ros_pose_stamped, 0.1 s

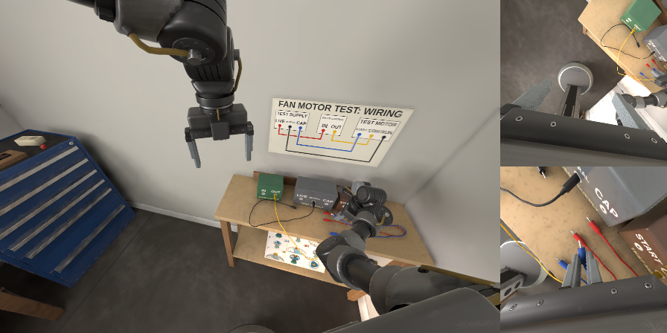R 478 -532 67, 21 15 -97, 57 -82 0, 11. L 456 -27 525, 0 0 -100, 0 -100 0, 110. Camera 133 -20 770, 74 -17 -65, -22 -98 0
right_pose: {position: {x: 0.4783, y: -0.5318, z: 0.0674}, orientation: {x: -0.946, y: -0.296, z: -0.125, w: 0.040}}
right_gripper: {position: 0.0114}
left_pose: {position: {x: 0.4565, y: -0.0273, z: 0.5249}, orientation: {x: -1.000, y: 0.000, z: 0.000, w: 0.001}}
left_gripper: {position: 0.1100}

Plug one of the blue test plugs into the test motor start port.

right_pose: {position: {x: 0.4803, y: -0.5415, z: 0.0665}, orientation: {x: -0.978, y: -0.157, z: -0.132, w: 0.021}}
right_gripper: {position: 0.0003}
left_pose: {position: {x: 0.4567, y: -0.0264, z: 0.5248}, orientation: {x: -1.000, y: 0.000, z: 0.000, w: 0.000}}
